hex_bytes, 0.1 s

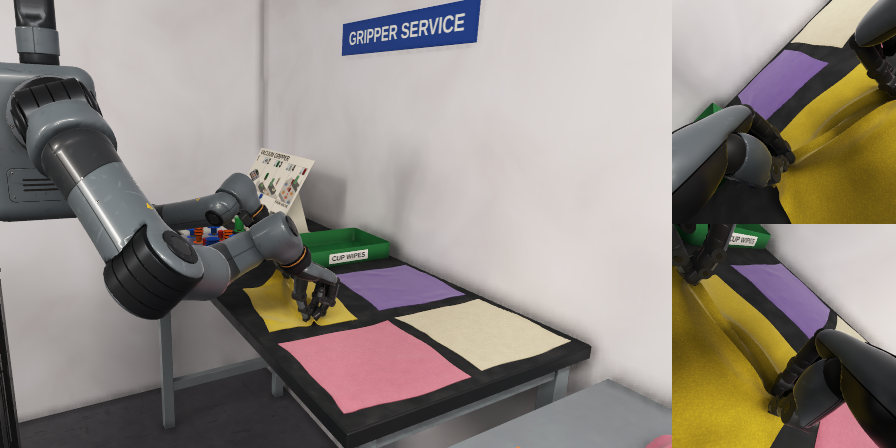R -29 435 998, 1 100 4, 79 -3 61, 0, tips 17 27 123, 23 44 122, 6 42 122, -14 43 56. L -112 402 1152, 0 100 0, -94 0 -34, 0, tips 16 -54 118, 24 -56 124, 6 -62 123, -14 -43 56. Base. Camera 452, 1 24 97, 100 -4 0

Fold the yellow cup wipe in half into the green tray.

7FD7FD7EF800800800FFF800800800800800800800800800800800800800800800800800800FFF800800800800800800800800800800800800800800800
